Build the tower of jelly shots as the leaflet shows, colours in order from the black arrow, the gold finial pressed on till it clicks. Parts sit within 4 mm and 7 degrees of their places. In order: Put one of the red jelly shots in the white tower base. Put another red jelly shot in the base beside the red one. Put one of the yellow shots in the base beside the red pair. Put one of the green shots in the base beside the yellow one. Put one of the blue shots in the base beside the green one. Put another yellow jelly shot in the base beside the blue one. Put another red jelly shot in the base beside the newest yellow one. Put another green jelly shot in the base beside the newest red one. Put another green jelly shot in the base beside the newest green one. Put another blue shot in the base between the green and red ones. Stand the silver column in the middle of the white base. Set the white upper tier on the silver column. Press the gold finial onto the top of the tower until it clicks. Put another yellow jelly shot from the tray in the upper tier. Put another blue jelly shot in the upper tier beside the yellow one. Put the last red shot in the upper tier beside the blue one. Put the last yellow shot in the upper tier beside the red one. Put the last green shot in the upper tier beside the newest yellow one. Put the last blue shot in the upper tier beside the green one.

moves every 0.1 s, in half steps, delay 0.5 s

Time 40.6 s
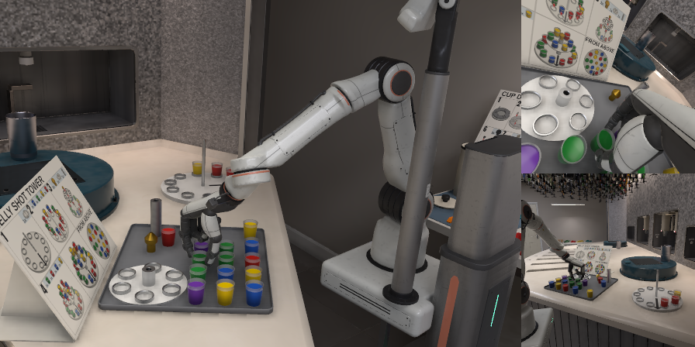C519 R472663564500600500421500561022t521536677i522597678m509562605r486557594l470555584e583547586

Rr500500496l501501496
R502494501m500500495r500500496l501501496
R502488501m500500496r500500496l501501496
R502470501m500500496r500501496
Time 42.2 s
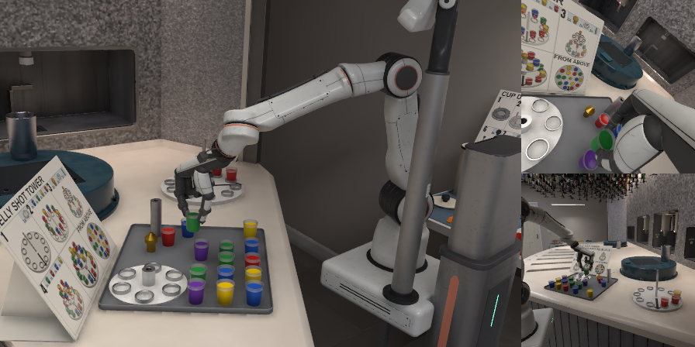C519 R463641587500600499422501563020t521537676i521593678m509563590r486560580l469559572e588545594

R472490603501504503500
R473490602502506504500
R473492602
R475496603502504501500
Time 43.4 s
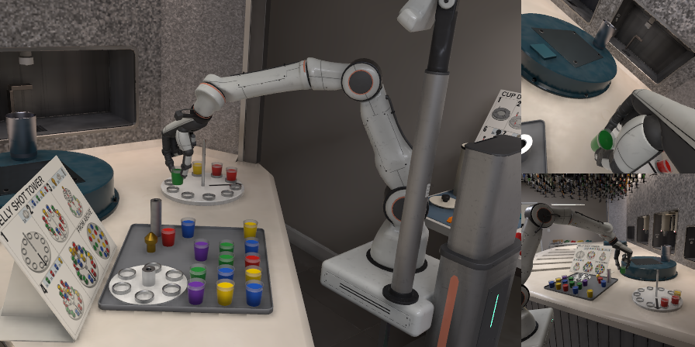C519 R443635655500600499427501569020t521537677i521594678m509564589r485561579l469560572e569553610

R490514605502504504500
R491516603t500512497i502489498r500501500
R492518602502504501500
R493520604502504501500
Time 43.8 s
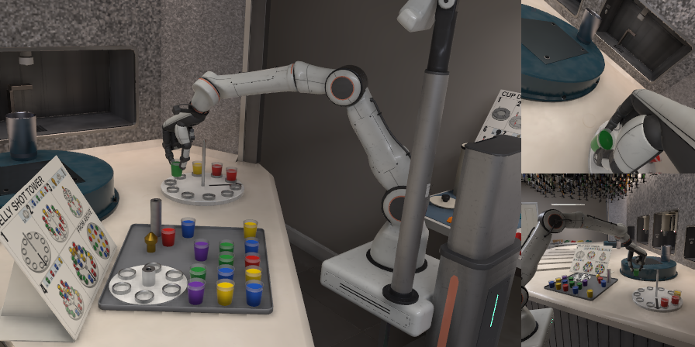C519 R440637679501600499429501571020t521537677i521594678m509564589r485561579l469560572e561560619

R494522603
R495520597502502504500
R496520588
R497522572503502502500
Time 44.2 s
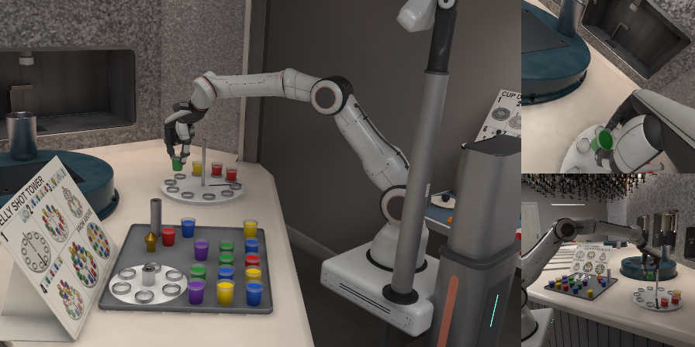C519 R437641702500600499431501572020t521538676i522594678m509564589r486561579l469560572e553570631

R496526554502504501500
R498520529
R500512512
R500502500
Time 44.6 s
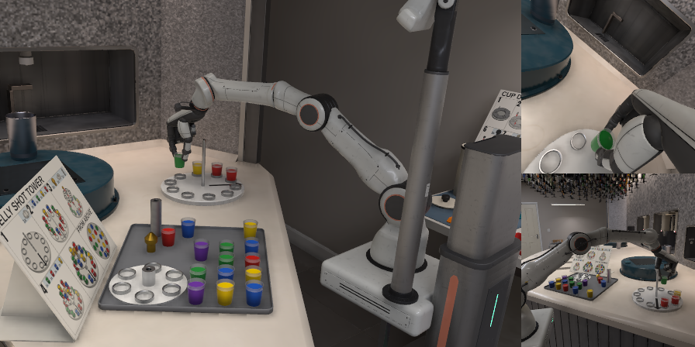C519 R436646724500600499432500573020t520538676i522594678m509564589r486561579l469560572e546587643

hold
hold
hold
hold
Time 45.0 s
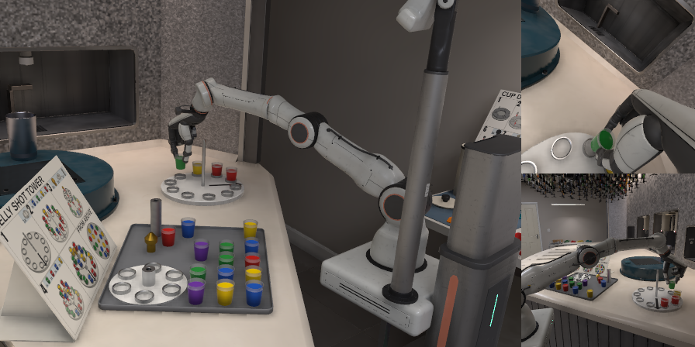C519 R435650732500600500433500574020t520538676i522594678m509564589r486561579l469560572e543599648

hold
hold
R505496496
hold
Rt502511497
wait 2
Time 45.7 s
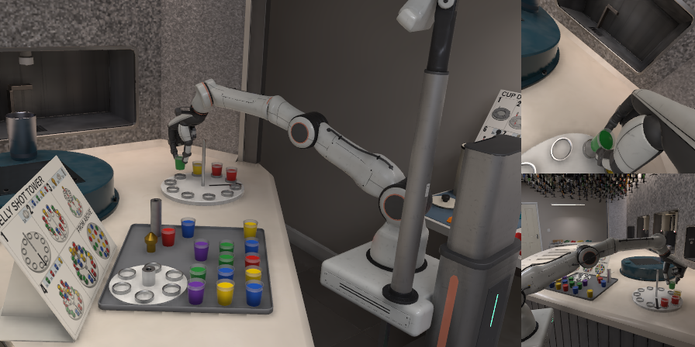C519 R435651731500600500433500574020t520538676i522594678m509564589r486561579l469560572e543598648

R503510499
R503524499
R503530499
R503526499
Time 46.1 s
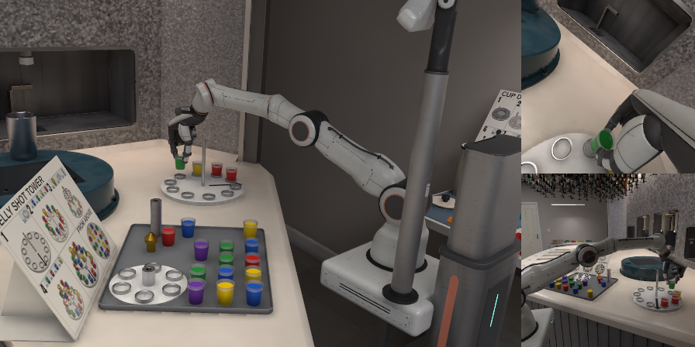C519 R435651731500600500433500574020t521538676i522594678m509564589r486561579l469560572e544597648

R504520500
R504516500t501508499i501491498
R503508499t500503499i500497499
R503504499t500499500i500501500
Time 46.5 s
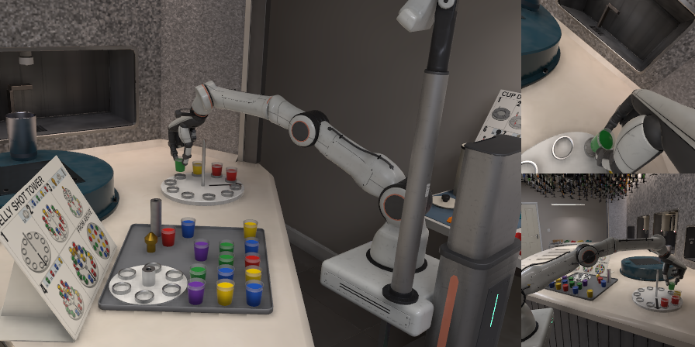C519 R435655731500600500433500574020t521538676i522594678m509564589r486561579l469560572e544597648

Rt500499500i500501500
R503496499t500499500i500502500
R503492499t500498500i500502500
R503486499t500495500i500506500m500499502r500499502l500499502
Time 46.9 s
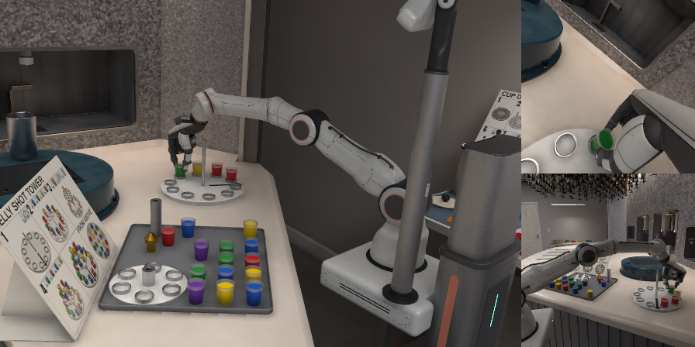C519 R435659731500600500433500574020t521538676i522594678m509564589r486561579l469560572e544596648

R503470495i500505500m500499508r500500505
R504456486t501497500m500497510r500498505l501497507
R501456461m500499510r500497509l502496506
R501468432m499500508l501498507
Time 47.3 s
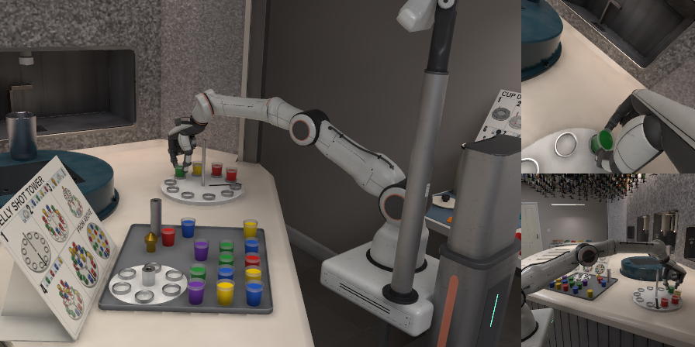C519 R435659731500600500433500574023t521536676i521597678m509564589r486561579l469560572e544596648

R502480408m500500503r500501505l501500505
R504488398m500500503r500500503l500501504
R504496393r500500502l501500503
R504498393r500499502
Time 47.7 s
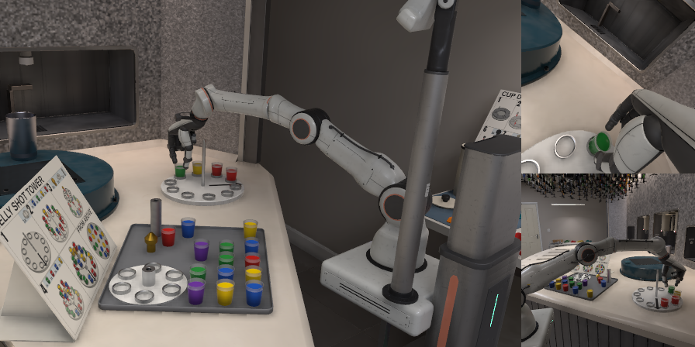C519 R435653729499600500433499574029t521531676i521602678m509561598r486559585l469557577e545591645

R507500396
R512500396
R515500395
R517498395
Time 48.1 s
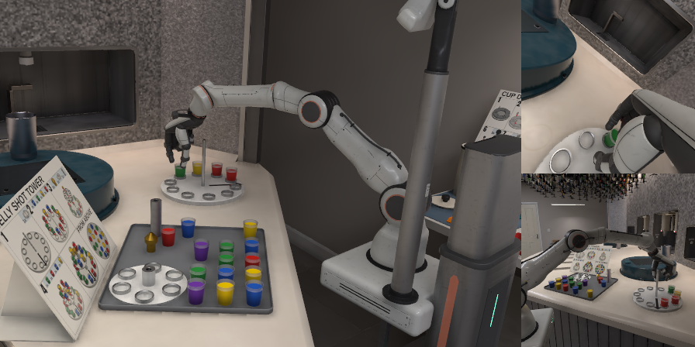C519 R435649709499600500433499574029t521531676i522603678m509561604r486558592l469556583e550574633

R520500399
R522500398
R527500398
R531500399
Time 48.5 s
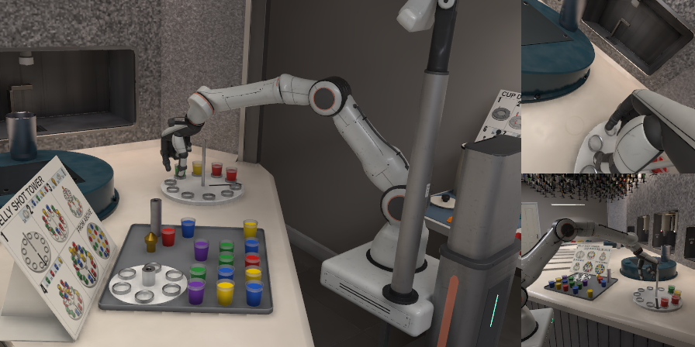C519 R436650686499600501433499574029t521531676i522603678m509561605r486558594l470555585e556564621

R534500398
R536500399
R538500403
R540500404
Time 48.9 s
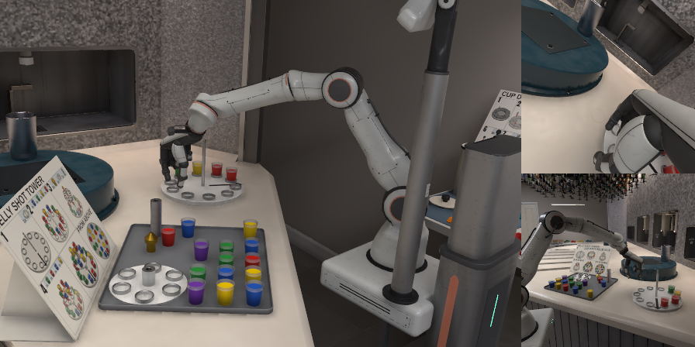C519 R440650663498600501433498574029t521531676i522603678m509561605r486558594l470555585e563556611

R540502407
R540504412
R532508431
R522512450
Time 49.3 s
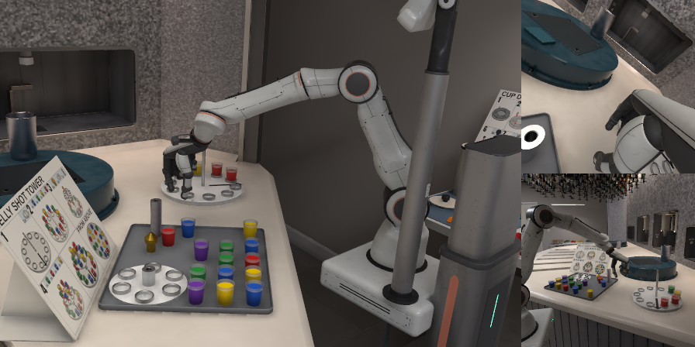C519 R447651640498600501433498574029t521531676i522603678m509561605r486558594l470555585e572551603

R512512474
R505508492
hold
hold
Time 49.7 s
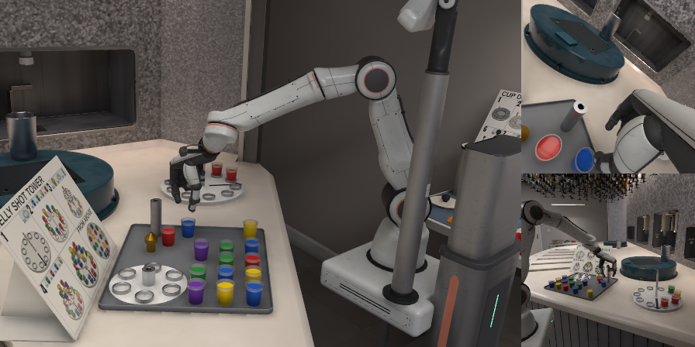C519 R456652620498600501433499574029t521531676i522603678m509561605r486558594l470555585e579548598

hold
hold
hold
R502500501
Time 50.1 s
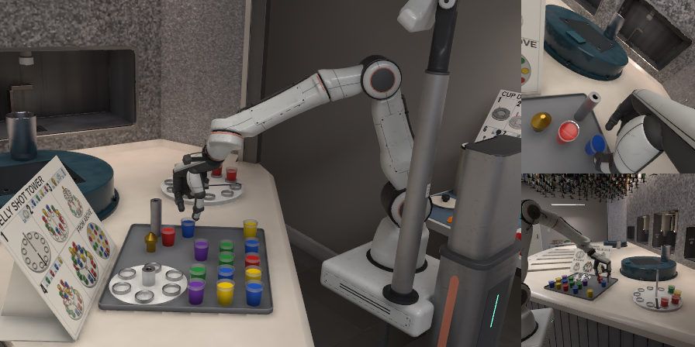C519 R458654615499600500433499574029t521531676i522603678m509561605r486558594l470555585e579548597

R501500503
hold
hold
hold
R503510499
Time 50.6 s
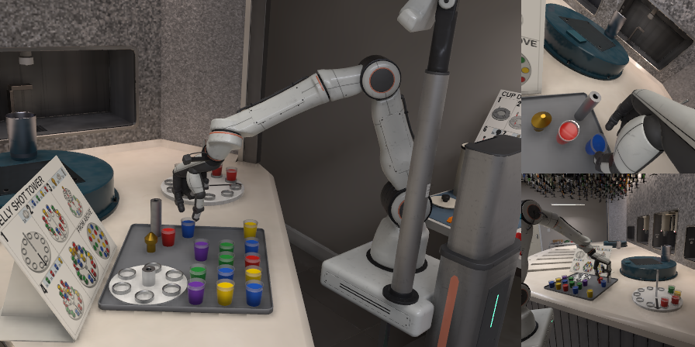C519 R458654615500600500433500574029t521531676i522603678m509561605r486558594l470555585e578548597

R503524499
R503532499
R502528501t500501501i500497500
R503520502t500504501i500495500
R503512502i500495500
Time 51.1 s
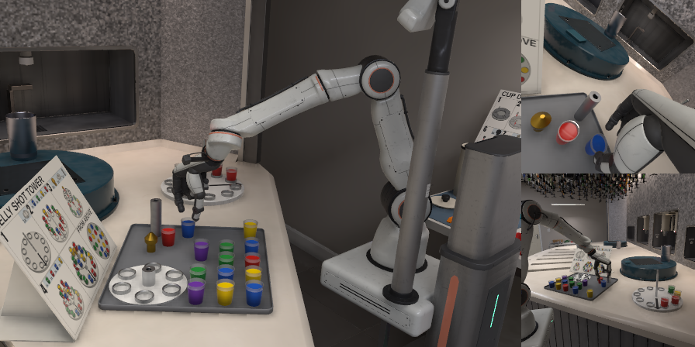C519 R458655616500600500433500574029t521531676i522603678m509561605r486558594l470555585e578548598

R503506499t500505500i500495500
Rt500505500i500495500
Rt500505500i500494500
Rt500502499i500497499
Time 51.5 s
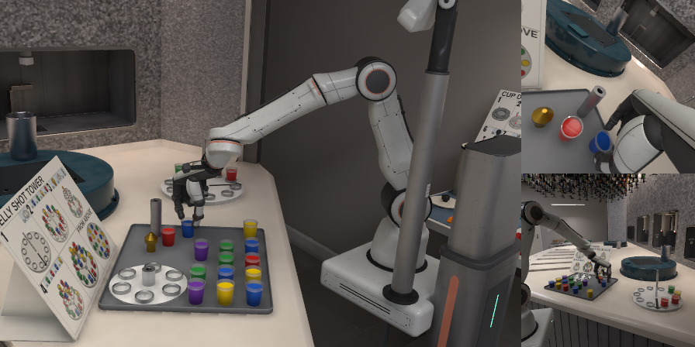C519 R458661615500600500433500574028t521532677i522601678m509561605r486558594l470555585e575549597

Rt500506498i500493498m500501498r500500498l500500498
Rt501511497i501489497m500499495r500500496l501500496
Rt501513497i501488497m500500495r500500496
R502494501t501513497m500500495r500500496l501501496
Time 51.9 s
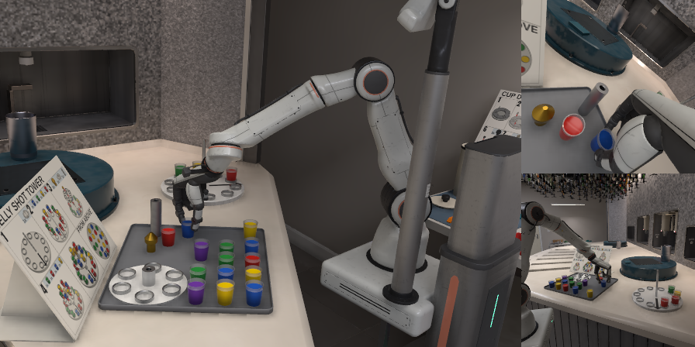C519 R458663615500600500433500574020t522537677i522596679m509561605r486558594l470555585e575549597

R502488501i502488497m500500495r500500496l501501496
R502472501m500500496r500501496
R500460507m500500496r500501496l500501497
R493454529m500500496r500501496l500501497
R487458554m500500496r499501496l500501497
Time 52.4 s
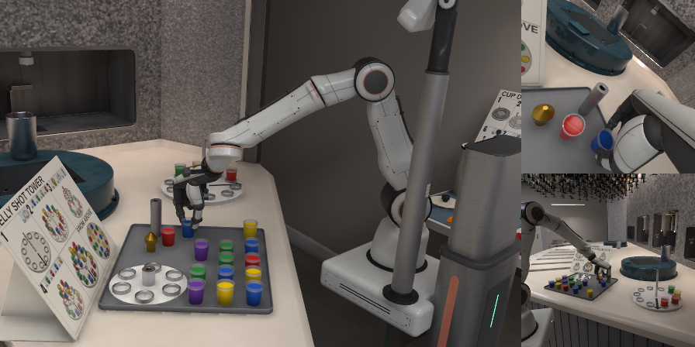C519 R458663615500600500433500574019t522538676i521595678m509561600r486557590l470556581e575549597

R480470575m500501496r499501496l500501497
R475482591
R474490600m500502498r500502498l500501498
R474492600
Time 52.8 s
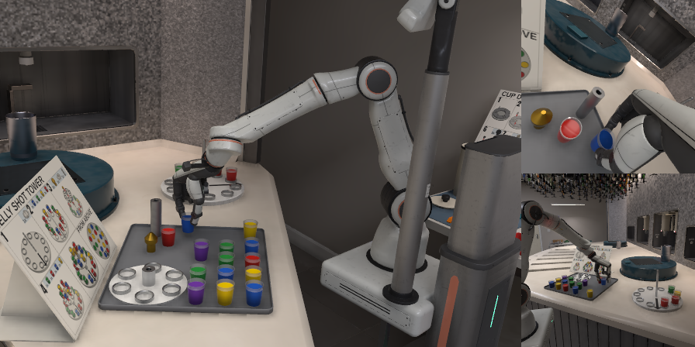C519 R457657617499600500433500574019t522538676i522595678m509562594r486558584l470557576e577548598

R473492599
R471492600
R473492602
R474492600
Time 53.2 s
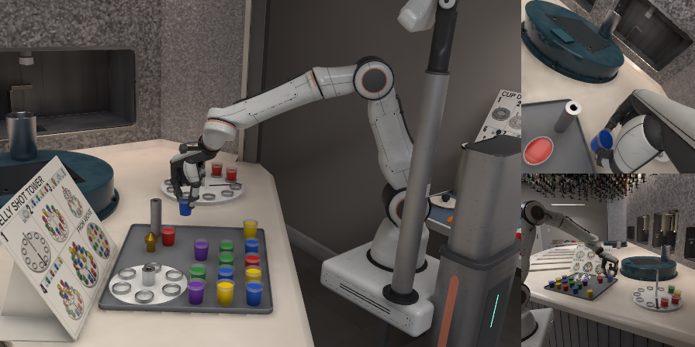C519 R452651634500600499433501574019t522538676i522595678m509563590r486559580l469558573e573550603

R473492599
R473494599
R474494600
R474494600
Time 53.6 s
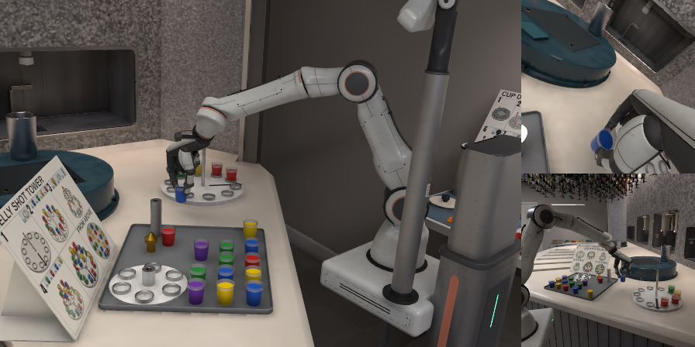C519 R446650656501600499433501574020t522538676i522595678m509564589r486560579l469559572e566555611

R473494599
R473494599
R475496595
R477498588
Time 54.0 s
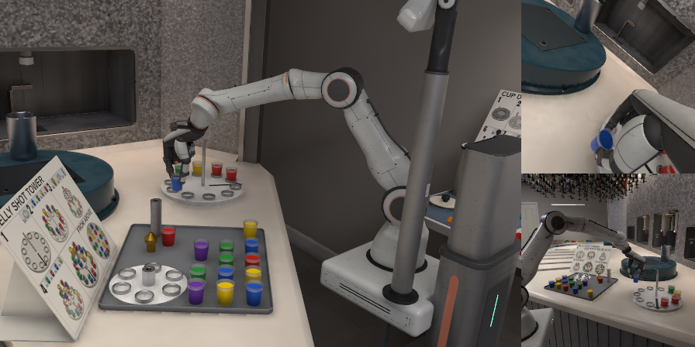C519 R439649678501600499433501574020t522538676i522595678m509564589r486560579l469559572e557563621

R480506568
R486512548
R495512523
R500506507
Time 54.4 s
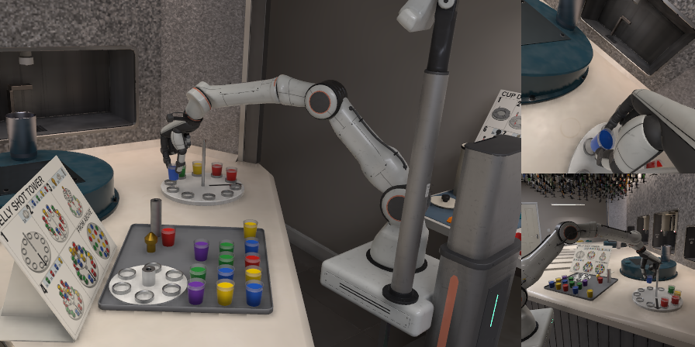C519 R433648700501600499433501574020t522538676i522595678m509564589r486560579l469559572e548576632

R501500498
R501498498
hold
hold
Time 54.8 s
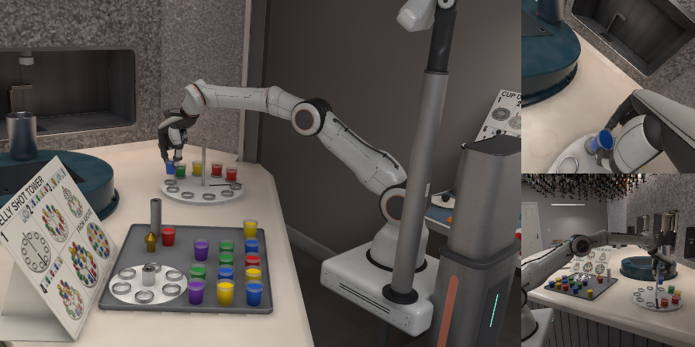C519 R429650714500600499433501574020t522538676i522595678m509564589r486560579l469559572e543588639

R503510499
R504524500
R504530500
R503524499
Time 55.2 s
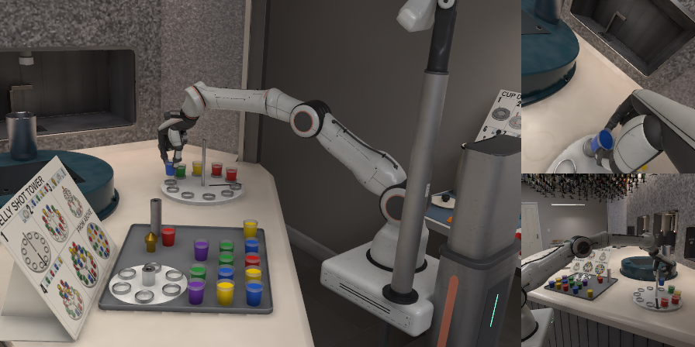C519 R429651714500600500433500574020t522538676i522595678m509564589r486560579l469559572e543587639

R503520499
R503516499t501509498i501491498
R504510500t500503499i500497499
Rt500499500i500501500
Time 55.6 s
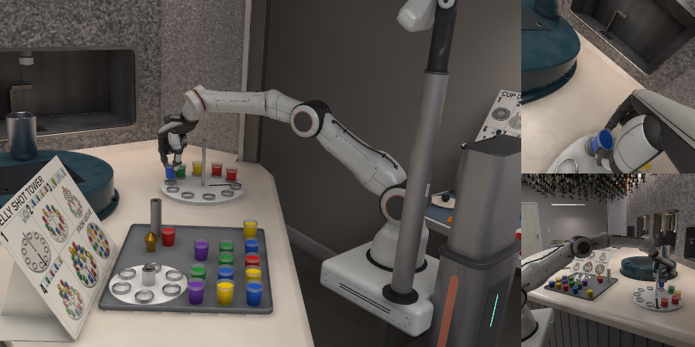C519 R429655714500600500433500574020t522538676i522595678m509564589r486560579l469559572e543587639

Rt500499500i500501500
Rt500498500i500502500
R503492499t500498500i500502500
R503486499t500496500i500505500m500499503r500499502l500499502
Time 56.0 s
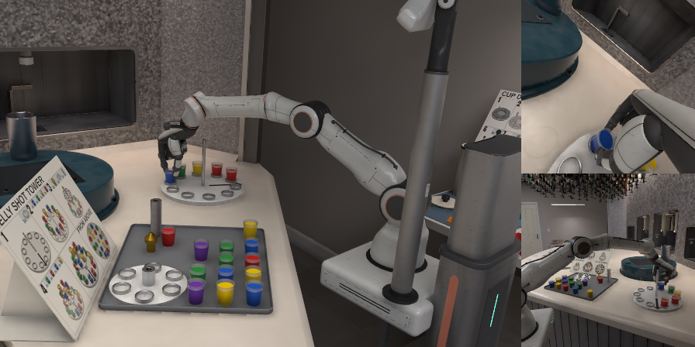C519 R429660714500600500433500574021t522537676i522595678m509564589r486560579l469559572e543588639

R503468495500498500500t500496500m500499508r500496504
R509454487500496500500m500497510r500498508l500499506
R522456462500492500500m499499510r500499506l501499504
R535470434500486500500m499500507r500500504l501498508
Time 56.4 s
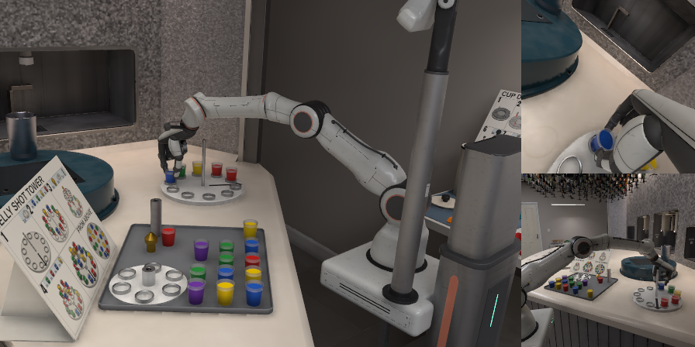C519 R429659714500600500433500574024t521535676i522597678m509564589r486560579l469559572e543588639

R542480415500480500500m500500503r500500503
R549488408500478500500m500500503r500500503l501499505
R553496406498478499500r500500503
R555500407497476498500m500501502r500500503
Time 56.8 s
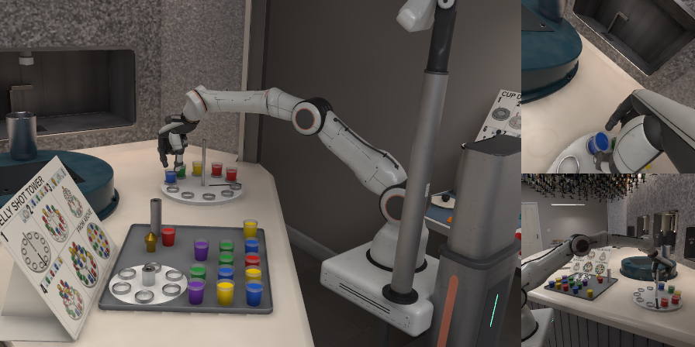C519 R431652710500600500431500572029t521532676i522602678m509561600r486558587l469557577e546581636

R556502408497474498500r500500503l500500501
R558500409497474498500
R561500408497472498500
R564500411497470498500
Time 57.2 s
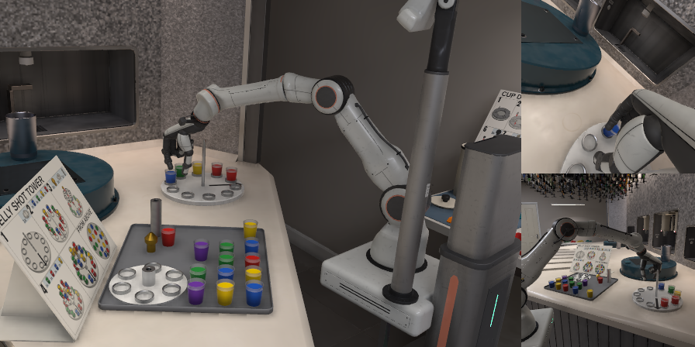C519 R440649691499600502420498560029t521531676i522602678m509561604r486557591l470556584e559563626

R567502414497470498500
R568500415497470498500
R572500418497472498500
R575500420497472498500
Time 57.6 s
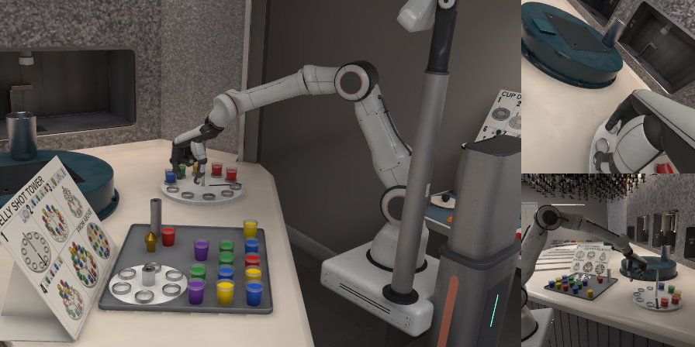C519 R453650671499600502410498543029t521531676i522602678m509562605r486557593l470556585e573552617

R577502421497474498500
R577500424495476497500
R581500426495476497500
R580502430497478498500
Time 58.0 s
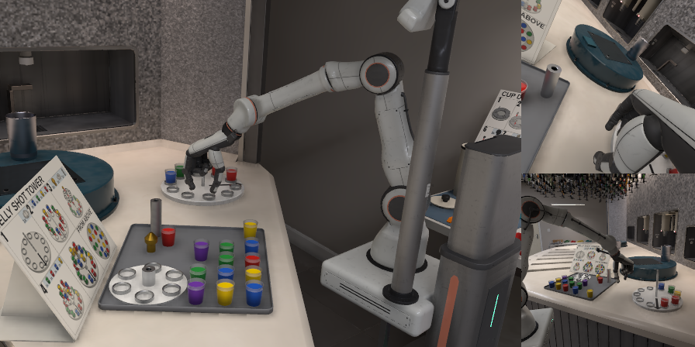C519 R467650652499600502402498522029t521531676i522602678m509562605r486557594l470556585e588546609

R579502432497480498500
R576504437497482498500
R561508449497486498500
R545512462497490498500
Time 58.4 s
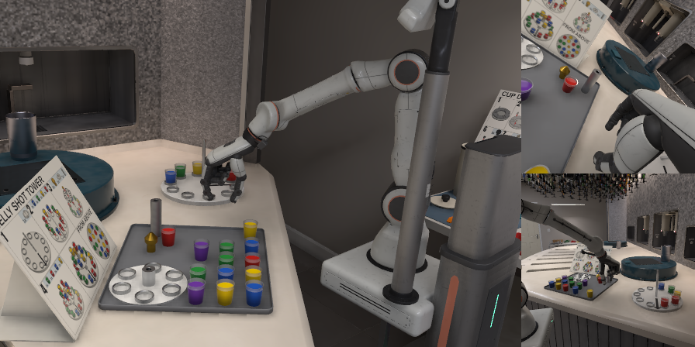C519 R484651635499600502400498503029t521531676i522602678m509562605r486557594l470556585e604543601

R525512480498494496500
R508508495
R499504502
hold
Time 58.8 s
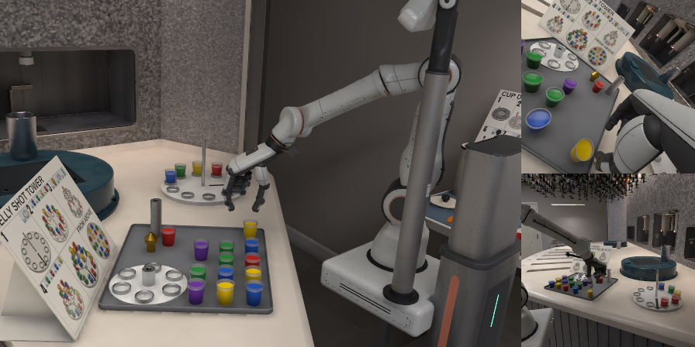C519 R500652621498600502400498490029t521531676i522602678m509562605r486557594l470556585e620543594

R502500501498500499500
hold
R502500501
R500512500
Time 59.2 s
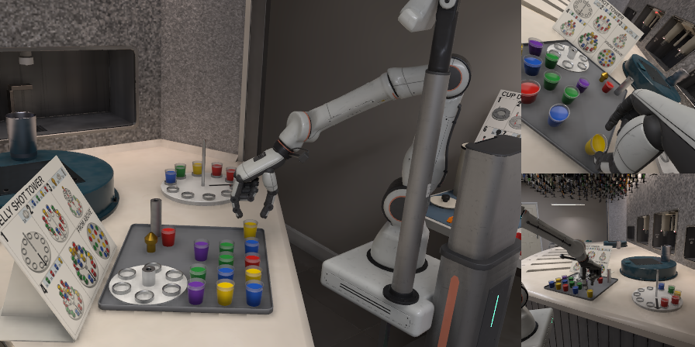C519 R503654619499600501401499488029t521531676i522602678m509562605r486557594l470556585e622544594

R500524500
R502530501
R502530501t500502500i499498500
R502522501t500504500i499495500
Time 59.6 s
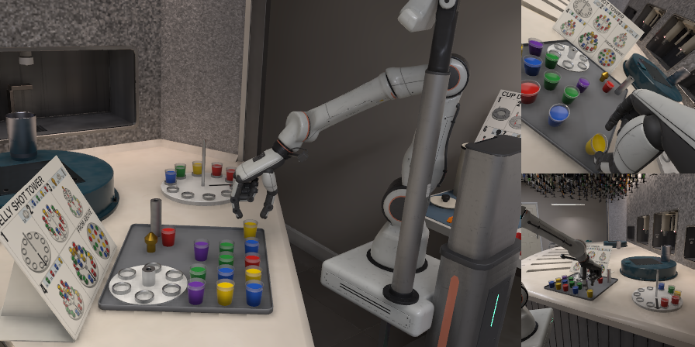C519 R503655619500600500401500488029t521531676i522602678m509562605r486557594l470556585e621544594

R503512499
R502506501t500503500i500495500
Rt500503500i500494500
R502500501t500503500i500494500
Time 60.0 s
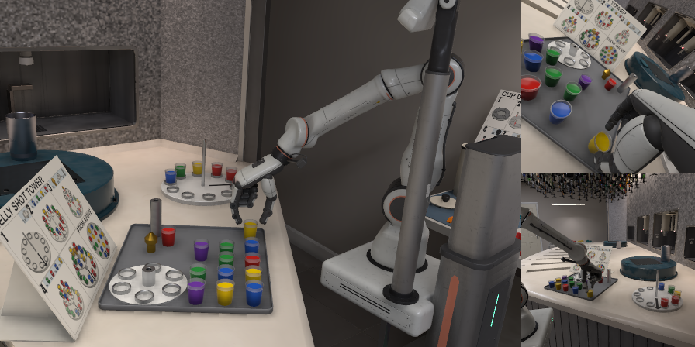C519 R503661619500600500401500488029t521532676i522602678m509562605r486557594l470556585e617543595

Rt500499501i500499500
Rt500503500i501495499m500500499r500500499l501500499
Rt500508498i501491497m500500496r500500496l501500496
Rt501513497i502488497m500499495
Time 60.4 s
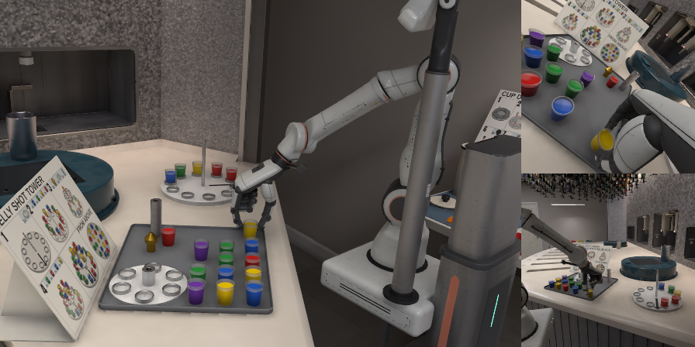C519 R503663619500600500401500488022t522536676i521596678m509562605r486557594l470556585e616543596

R502496501i501489497m500500495r500500496l501501496
R502488501t501513497i501488497m500500495r500500496l501501496
R499472502m500500496r499500496
R496458507m500500496r499501496l500501497
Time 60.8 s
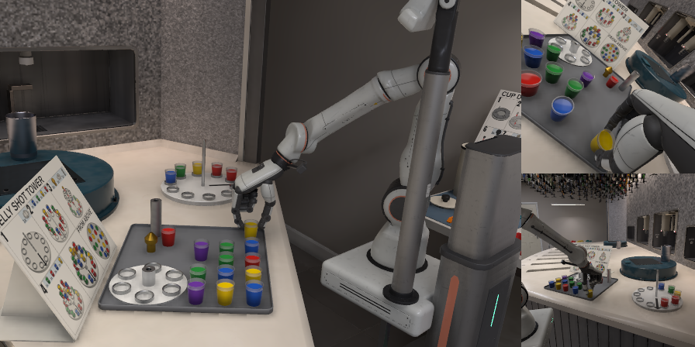C519 R503663619500600500401500488021t522536677i522594678m509562604r486557592l470556583e616543596

R480454523500504500500m500500496r500501496l500501497
R463458543500506500500m500500496r500501496l500501497
R447472561498508499500m500500496r500501496l500501497
R437484573500512500500
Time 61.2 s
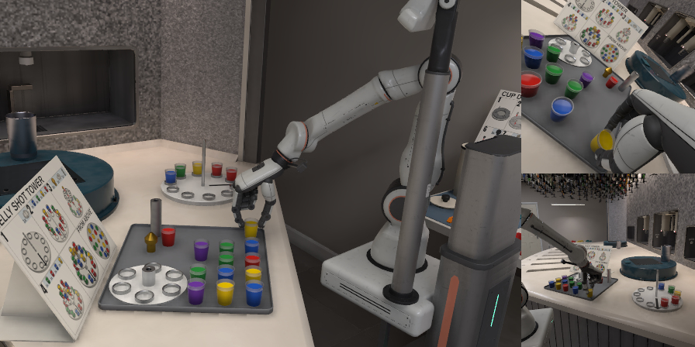C519 R503660619499600500401500488019t522537676i521593678m509562597r486557586l470557578e618543595

R433492578500512500500m500501497r499502498l500501498
R432492580502512501500
R432494577501514503500
R432494577502516504500m500501500r500502499
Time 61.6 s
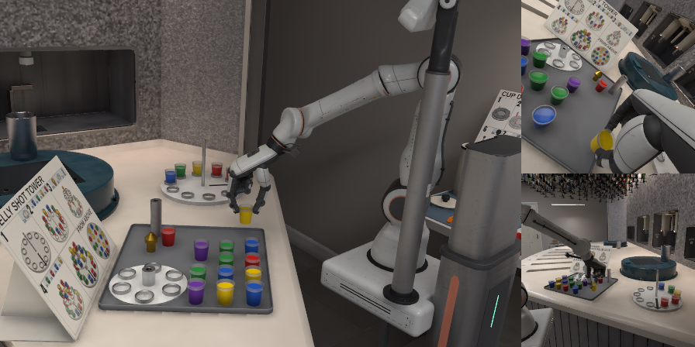C519 R496652627500600500400500492019t522537676i521593678m510562592r486558582l470558574e613543597

R432494580503516502500
R433494578503514502500
R432494577502514504500
R432492577502516504500
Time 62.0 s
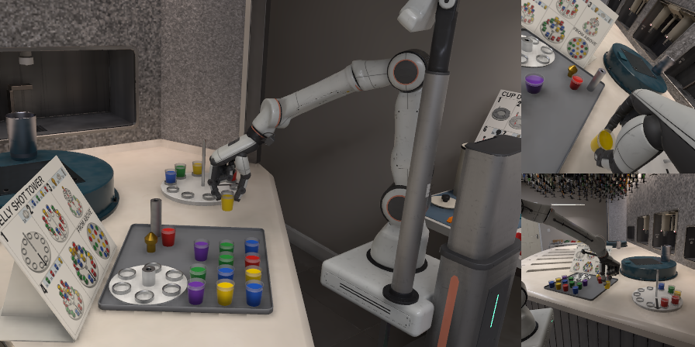C519 R480650644501600499400501501020t522537676i521593678m510563589r486560580l469559572e596544605

R432492577503516502500
R431492579503514502500
R433494576502512504500
R433494578502512504500
